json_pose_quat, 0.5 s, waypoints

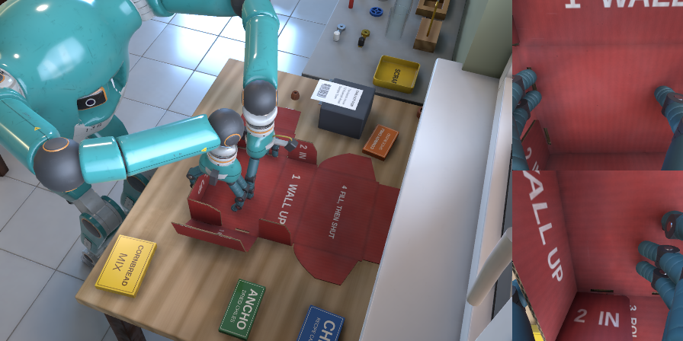R 552 -79 29, -14 -3 -99, 96 25 -14, 79, tips 0 -48 145, 12 48 147, -12 48 146. L 593 40 17, 1 0 -100, 20 -98 0, 119, tips 0 68 145, 12 -68 146, -12 -67 145. Base. Camera 1011 -631 1000, -34 53 -78, 84 54 0
{"right": {"position": [0.552, -0.079, 0.029], "rotation": [0.045, -0.612, -0.788, 0.053], "gripper": 0.079, "thumb": [0.000, -0.048, 0.145], "index": [0.012, 0.048, 0.147], "middle": [-0.012, 0.048, 0.146]}, "left": {"position": [0.593, 0.040, 0.017], "rotation": [0.000, -0.995, -0.099, -0.007], "gripper": 0.119, "thumb": [0.000, 0.068, 0.145], "index": [0.012, -0.068, 0.146], "middle": [-0.012, -0.067, 0.145]}, "base": [0.000, 0.000, 0.000]}

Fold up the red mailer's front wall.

{"right": {"position": [0.552, -0.080, 0.013], "rotation": [0.044, -0.613, -0.787, 0.054], "gripper": 0.076, "thumb": [0.000, -0.045, 0.146], "middle": [-0.012, 0.048, 0.147]}, "left": {"position": [0.591, 0.043, 0.000], "rotation": [-0.008, -0.996, -0.094, -0.001], "gripper": 0.103, "thumb": [0.000, 0.065, 0.146], "index": [0.012, -0.065, 0.147], "middle": [-0.012, -0.065, 0.147]}, "base": [0.000, -0.001, 0.000]}
